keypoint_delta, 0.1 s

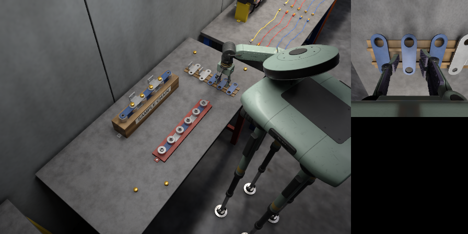R 280 1227 1129, 1 100 1, -80 0 60, 50. Base. Camera 1259, 0 81 58, 100 0 0

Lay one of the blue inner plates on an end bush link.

R500501501468500522532500474 B500500500
